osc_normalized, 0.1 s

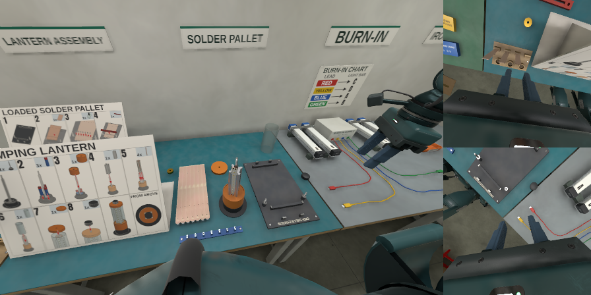R 329 -456 999, 8 17 -98, 86 -51 -1, 46. L 362 603 959, 0 0 -100, 0 -100 0, 25. Base. Camera 113 -15 1278, 75 -14 -64, -18 -98 0

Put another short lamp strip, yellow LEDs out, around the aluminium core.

[0.000, 0.000, 0.000, 0.000, 0.000, 0.000, 0.17, 0.012, -0.003, -0.050, 0.000, 0.000, 0.000, 0.50, 0.000, 0.000, 0.000]
